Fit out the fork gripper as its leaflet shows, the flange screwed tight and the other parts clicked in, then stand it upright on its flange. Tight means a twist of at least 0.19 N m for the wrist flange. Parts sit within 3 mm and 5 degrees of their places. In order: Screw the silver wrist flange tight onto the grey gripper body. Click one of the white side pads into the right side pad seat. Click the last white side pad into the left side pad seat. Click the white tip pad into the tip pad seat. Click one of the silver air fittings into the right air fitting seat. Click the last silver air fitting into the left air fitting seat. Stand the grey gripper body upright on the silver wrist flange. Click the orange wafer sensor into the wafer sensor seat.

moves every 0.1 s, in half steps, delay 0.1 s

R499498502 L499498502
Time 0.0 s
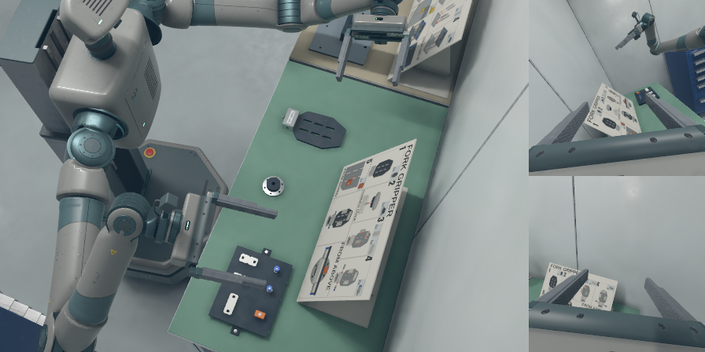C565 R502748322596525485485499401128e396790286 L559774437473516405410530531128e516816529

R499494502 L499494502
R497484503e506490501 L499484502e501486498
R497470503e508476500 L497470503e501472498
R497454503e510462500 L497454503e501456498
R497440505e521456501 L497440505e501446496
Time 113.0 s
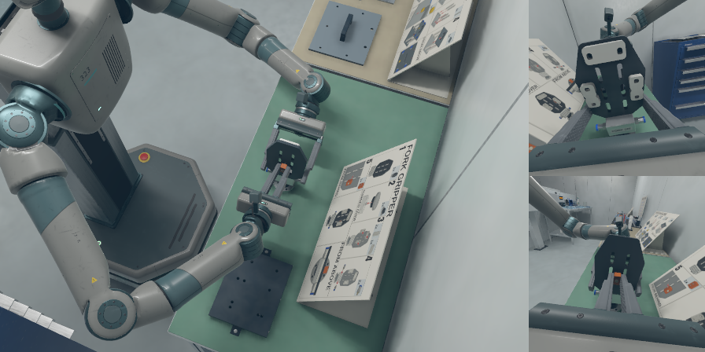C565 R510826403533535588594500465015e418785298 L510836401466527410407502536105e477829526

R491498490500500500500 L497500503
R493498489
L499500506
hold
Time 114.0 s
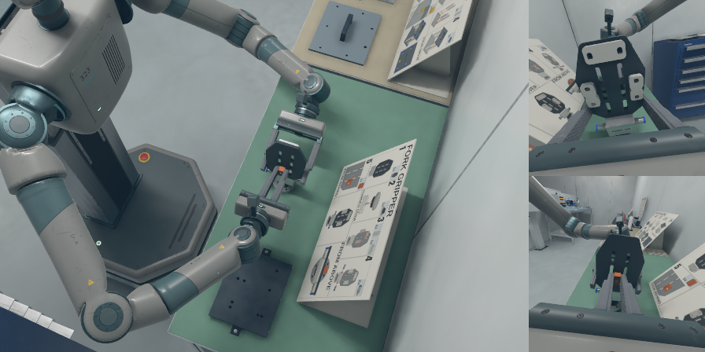C565 R509826400533535588594500465015e415784297 L510836401466526410407502536105e477829526

R481500457e472504488 L495506495513502495500
R487500472e482504492 L494508493515502494500
R493498487502498500500e493504498 L495508495515502494500
L496506499
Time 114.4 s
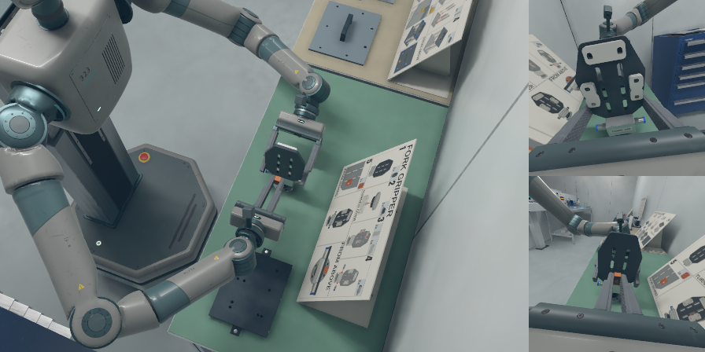C565 R506826393533535588594500465015e411784294 L509837400466534412407501537105e480827525

L496506501505500497521
hold
hold
hold
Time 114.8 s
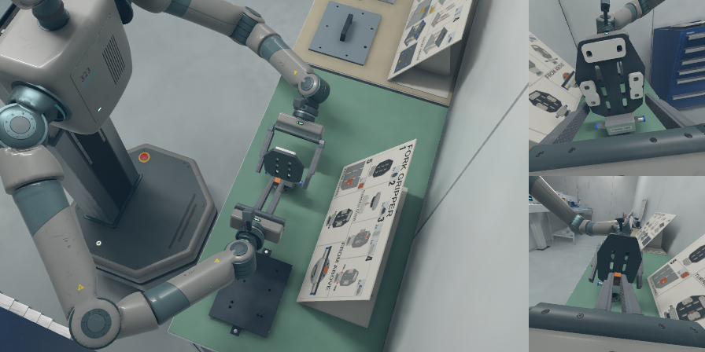C565 R506826393532534588594500465015e411785295 L509838400467537414407502537126e481826526

hold
hold
L498496500
L500484502497500503500
L501470504493500504500
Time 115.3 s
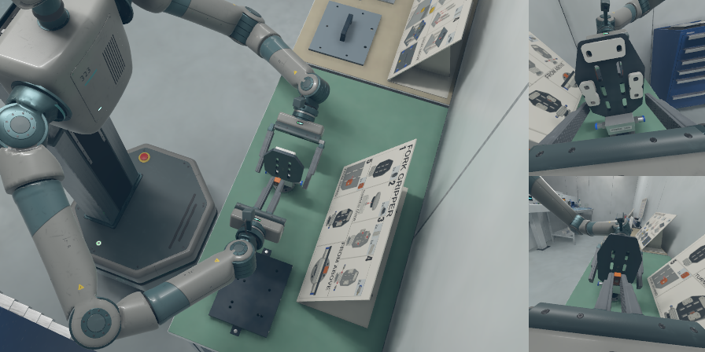C565 R506826393532534588594500465015e411785295 L509837400466537413407502537126e481826526

L502456508489498507500
L500450508487496507500
L500452508487496507500e490506500
L499458506489498505500e491508498
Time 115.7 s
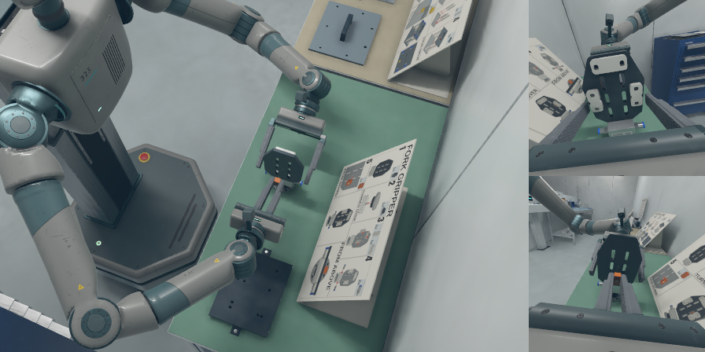C565 R506826393532534588594500465015e411785295 L509830401467530411406500535126e480826527

L499472504493498504500
hold
hold
hold
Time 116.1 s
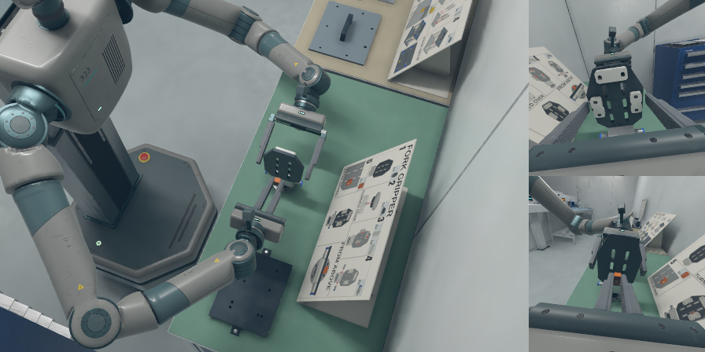C565 R506826393532534588594500465015e411785295 L509826401467526409406500534126e479827527

L498498500500500500460
L498498500500500500460
L498498500500500500460
L498498500500502500490
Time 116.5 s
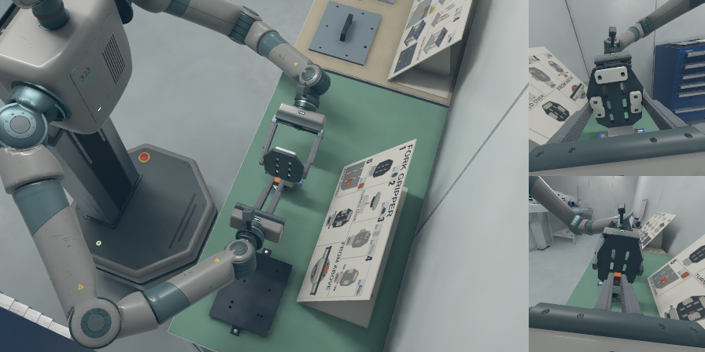C565 R506826393532534588594500465015e411785295 L509826401467526409406500534109e479827527

L498498500500500500490
L498498500500500500490
hold
hold
hold
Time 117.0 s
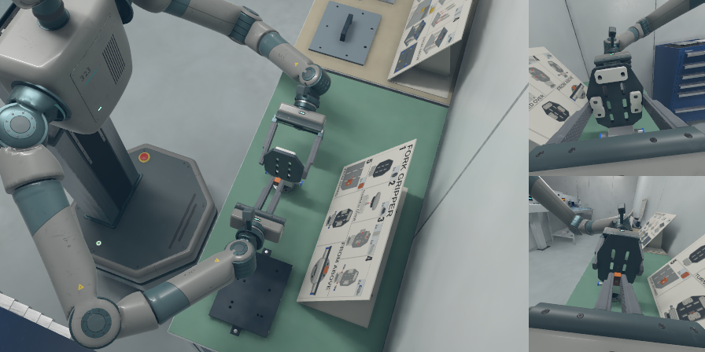C565 R506826393532534588594500465015e411785295 L509826401467526410406500535109e479827527

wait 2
R506498517
R512498534498502499500
R515498544
R514498540
R509498531 L498498499
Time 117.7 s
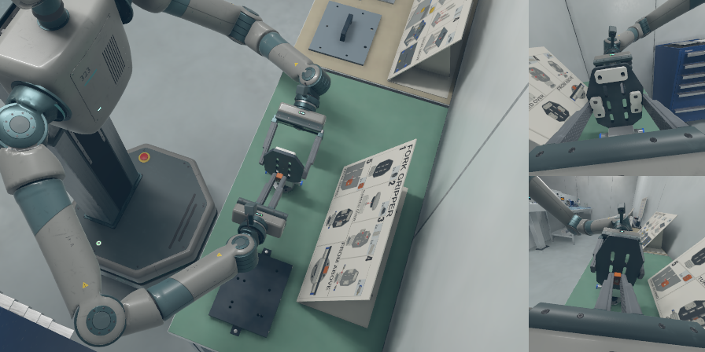C565 R508826399533535588594499465015e415784297 L509826401467526409406500534109e479827527

R508498523 L497498497
R504498516
hold
hold
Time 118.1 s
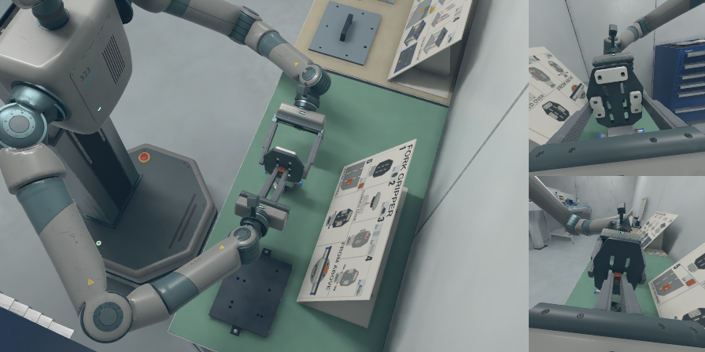C565 R509826401533535588594499465015e417784297 L509826401467526410406500535109e479827527

R503500514 L494498493
R504500516 L494498491
R504500518 L493498489
R505500519
L491498488
hold
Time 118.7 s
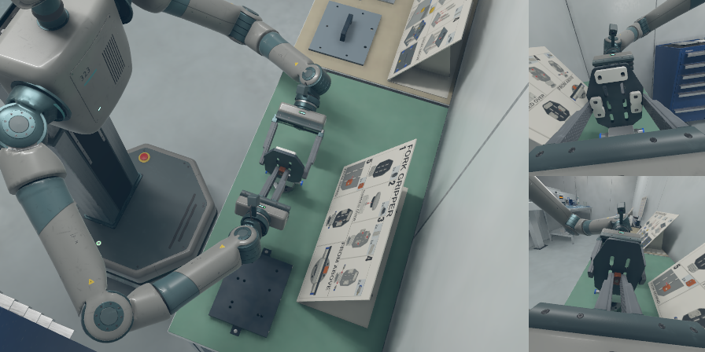C565 R510826401533535587594499465015e417784298 L510826401467527409406500534109e479827527

R502500518
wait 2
R501500512 L492498492
R498500507 L493498496
R496500501 L495498497
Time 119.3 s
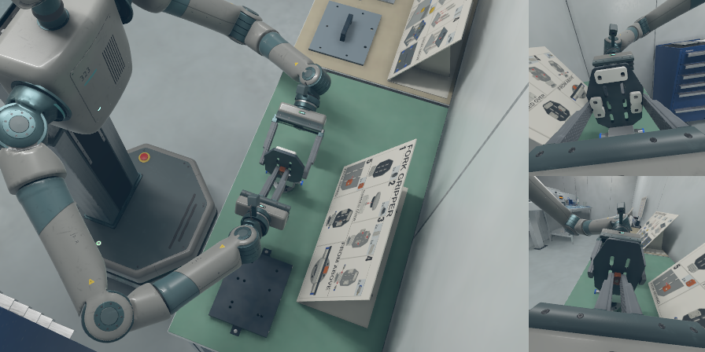C565 R510826401534535588593499464015e417784298 L510826401467527409406500534109e479827527

R495500495 L496498499
hold
hold
hold
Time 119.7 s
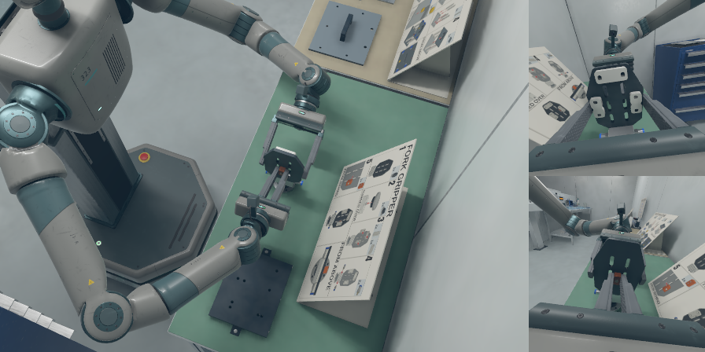C565 R509826401534534588593499465015e416785297 L509826401467527409406500534109e479827527

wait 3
L496500501
hold
hold
R498500499499500502519
R498500500 L496500501500500500519
hold
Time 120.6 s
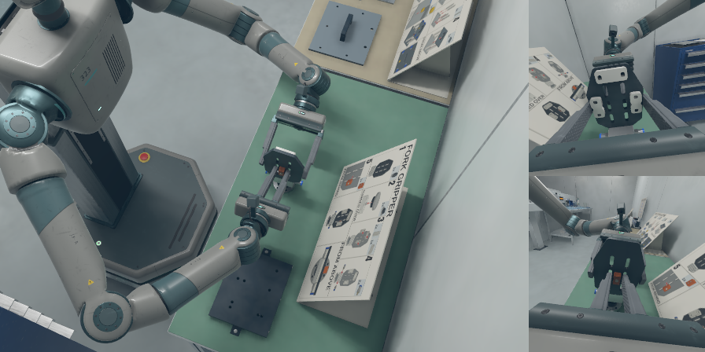C565 R509826401533535588593500465034e416785297 L509827401467526409406500534124e479827527

hold
L500496500
R498496499 L501496504
R492490485 L506492517
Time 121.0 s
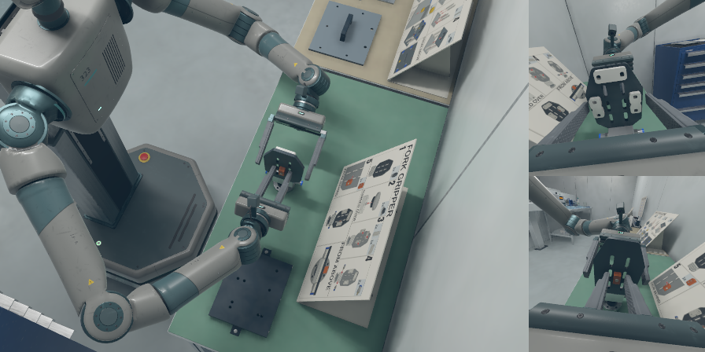C565 R509826401533535588594500465034e416784297 L509826401467526409406500534128e479827527

R486484468 L511488536
R478478452 L518480557
R474472443 L523476569
R472464437 L526470574
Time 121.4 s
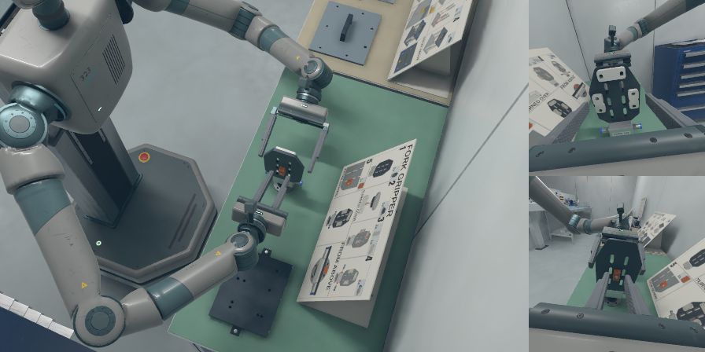C565 R507824395533535587593500464034e413783295 L511825408467527409406500534128e479826531

R472456435 L526464574
R472446437 L528452574
R473440439e461464476 L526444572
R477444448e469466481 L523444560
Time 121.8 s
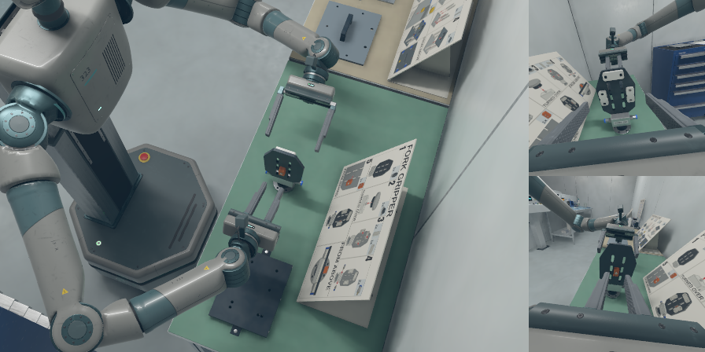C565 R502815382533535587593500464034e403777289 L517817422467527409406500534128e480820541

R482454461e476472485 L516454548
R489472478 L509472529
hold
hold
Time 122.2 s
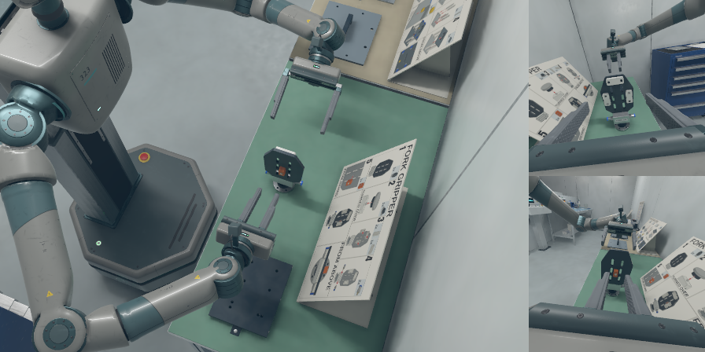C565 R500809377533535588593500464034e399774287 L519811428467527409406500534128e481816545

hold
hold
hold
hold
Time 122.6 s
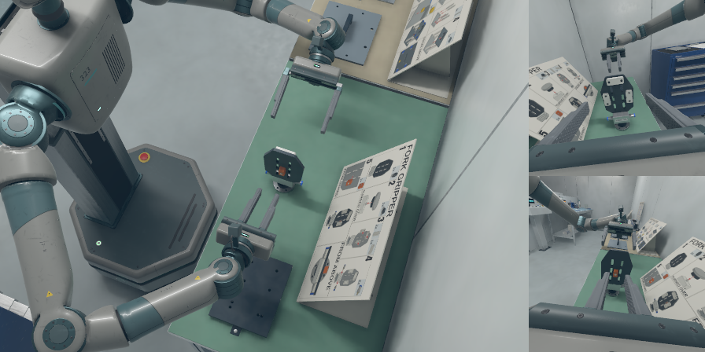C565 R500809377533535588594500465034e399774287 L519811428467527409406500534128e481816545

L498498500
hold
hold
hold
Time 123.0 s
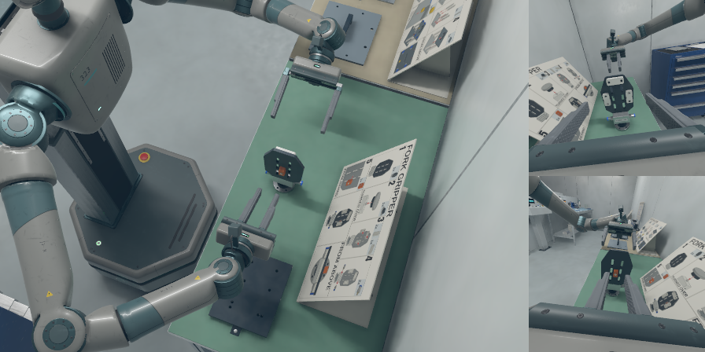C565 R500809377533535588594500465034e399774287 L519811428467527409406500534128e481816545

done
